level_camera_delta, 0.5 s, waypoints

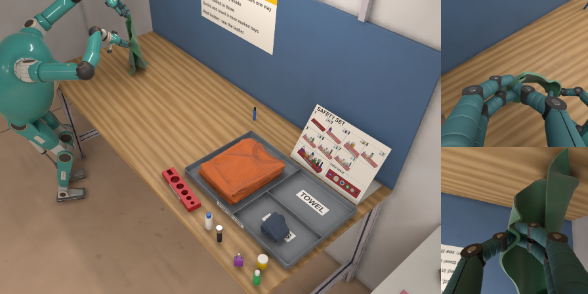R -550 1214 2213, 60 61 52, -75 20 63, 0, tips 0 -6 143, 12 8 145, -12 7 145. L -560 1081 2325, 58 80 10, 6 8 -99, 0, tips 0 5 143, 12 -8 146, -12 0 143. Base. Camera 1488, -1 68 74, 100 1 0

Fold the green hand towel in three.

R495465479486490493500t500515492i500487494m500487494 L486486499514518499500t500484491i500516493m500507497 B500500500
